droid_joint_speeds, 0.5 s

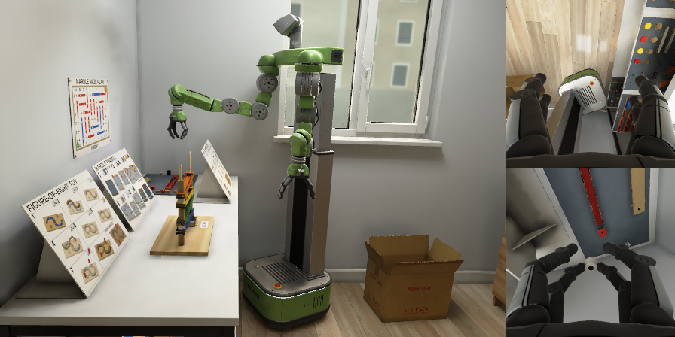R joints 19 15 73 21 51 -144 79, 550 -381 1042, -7 -7 -99, 73 -68 0, 36, tips 18 -26 147, 18 26 147, -18 17 149, -18 -16 149. L joints 51 -26 26 112 122 146 -133, 246 397 873, 0 0 -100, 91 -41 0, 126, tips 18 74 147, 18 -74 147, -18 -74 147, -18 74 147. Torso joints 778. Base. Camera 1177 1714 1350, -46 -86 -22, -88 46 4

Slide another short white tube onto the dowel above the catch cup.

[-0.12, 0.15, 0.16, -0.24, 0.25, -0.28, 0.76, 0.71, 0.000, 0.000, 0.000, 0.000, 0.000, 0.000, 0.000, 0.000, 0.000, 0.000, 0.000, 0.000, 0.00, 0.01, -0.02, 0.00, 0.02, -0.03, 0.02, 0.00, 0.000, 0.000, 0.000, 0.000, 0.000, 0.000, 0.000, 0.000, 0.000, 0.000, 0.000, 0.000, 0.005, 0.000, 0.000, 0.000]
